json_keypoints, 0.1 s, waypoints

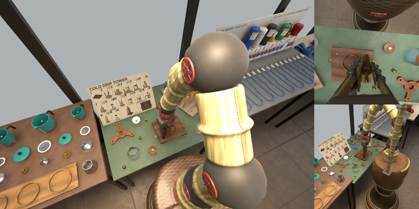R 374 -27 134, 2 0 -100, -14 99 0, 24. Base. Head -23 55. Camera 41 163 962, 53 -22 -82, -39 -92 0
{"arm": {"points": [372.6, -27.7, 254.3, 377.5, -49.2, 134.3, 371.3, -5.7, 134.4]}, "base": [0.0, 0.0, 0.000], "head": [-0.398, 0.957]}

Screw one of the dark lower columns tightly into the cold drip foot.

{"arm": {"points": [372.9, -27.7, 254.3, 379.4, -53.1, 134.3, 369.8, -1.8, 134.3]}, "base": [0.3, -0.9, 0.000]}
